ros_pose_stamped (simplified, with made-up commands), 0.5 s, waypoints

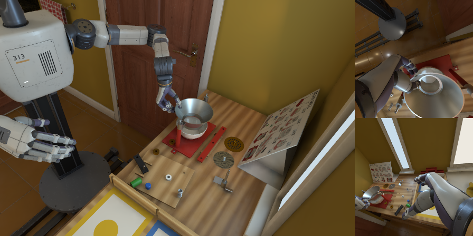R 543 -98 1227, -6 78 -62, 99 12 5, 96, tips 15 -12 123, 21 106 124, 4 106 125, -13 107 122, -28 104 102. L 477 408 987, 62 34 -71, 62 34 71, 25, tips 15 -27 124, 24 -66 126, 7 -67 125, -10 -41 66, -21 -39 59. Base. Camera 1022 -182 1686, -48 54 -69, 69 72 8
right_pose: {position: {x: 0.5430, y: -0.0980, z: 1.2274}, orientation: {x: -0.591, y: -0.680, z: -0.303, w: 0.310}}
right_gripper: {position: 0.0960}
right_thumb: {thumb_x: 0.0149, thumb_y: -0.0120, thumb_z: 0.1231}
right_index: {index_x: 0.0211, index_y: 0.1056, index_z: 0.1242}
right_middle: {middle_x: 0.0039, middle_y: 0.1063, middle_z: 0.1253}
right_ring: {ring_x: -0.0126, ring_y: 0.1067, ring_z: 0.1216}
right_little: {little_x: -0.0281, little_y: 0.1044, little_z: 0.1022}
left_pose: {position: {x: 0.4770, y: 0.4083, z: 0.9875}, orientation: {x: 0.471, y: 0.795, z: 0.329, w: 0.193}}
left_gripper: {position: 0.0245}
left_thumb: {thumb_x: 0.0151, thumb_y: -0.0268, thumb_z: 0.1240}
left_index: {index_x: 0.0236, index_y: -0.0659, index_z: 0.1256}
left_middle: {middle_x: 0.0067, middle_y: -0.0667, middle_z: 0.1252}
left_ring: {ring_x: -0.0095, ring_y: -0.0405, ring_z: 0.0660}
left_little: {little_x: -0.0214, little_y: -0.0391, little_z: 0.0594}
base: {forward: 0.0000, left: 0.0000, turn_left: 0.000}

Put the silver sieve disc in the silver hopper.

right_pose: {position: {x: 0.5428, y: -0.0982, z: 1.2276}, orientation: {x: -0.591, y: -0.680, z: -0.303, w: 0.310}}
left_pose: {position: {x: 0.4745, y: 0.4013, z: 1.0378}, orientation: {x: 0.379, y: 0.846, z: 0.326, w: 0.189}}
left_gripper: {position: 0.0238}
left_thumb: {thumb_x: 0.0151, thumb_y: -0.0277, thumb_z: 0.1249}
left_index: {index_x: 0.0236, index_y: -0.0662, index_z: 0.1254}
left_middle: {middle_x: 0.0057, middle_y: -0.0667, middle_z: 0.1252}
left_ring: {ring_x: -0.0105, ring_y: -0.0405, ring_z: 0.0662}
left_little: {little_x: -0.0213, little_y: -0.0392, little_z: 0.0601}
base: {forward: 0.0001, left: -0.0001, turn_left: 0.000}
